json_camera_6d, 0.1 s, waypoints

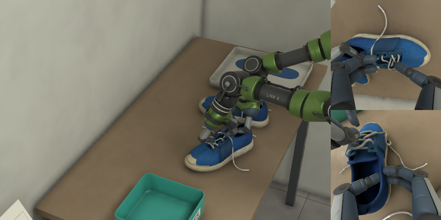R 214 74 1866, -57 80 18, -48 -50 72, 1, tips 0 -13 126, 12 3 128, -12 7 130. L 173 90 1778, 11 60 79, -83 49 -26, 35, tips 0 27 129, 12 -25 131, -12 -25 131. Base. Camera 1213, -1 -81 -59
{"right": {"position": [0.214, 0.074, 1.866], "rotation": [-0.664, -0.324, -0.674, -0.482, -0.503, 0.717], "gripper": 0.001, "thumb": [0.000, -0.013, 0.126], "index": [0.012, 0.003, 0.128], "middle": [-0.012, 0.007, 0.130]}, "left": {"position": [0.173, 0.090, 1.778], "rotation": [0.547, 0.630, -0.551, -0.830, 0.495, -0.259], "gripper": 0.035, "thumb": [0.000, 0.027, 0.129], "index": [0.012, -0.025, 0.131], "middle": [-0.012, -0.025, 0.131]}, "base": [0.000, 0.000, 0.000]}

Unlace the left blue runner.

{"right": {"position": [0.215, 0.080, 1.869], "rotation": [-0.664, -0.313, -0.679, -0.487, -0.508, 0.710], "gripper": 0.000, "thumb": [0.000, 0.000, 0.118], "index": [0.012, -0.005, 0.124], "middle": [-0.012, -0.004, 0.124]}, "left": {"position": [0.177, 0.074, 1.770], "rotation": [0.547, 0.630, -0.551, -0.830, 0.495, -0.258], "gripper": 0.034, "thumb": [0.000, 0.026, 0.129], "index": [0.012, -0.025, 0.131], "middle": [-0.012, -0.025, 0.131]}, "base": [0.000, 0.000, 0.000]}
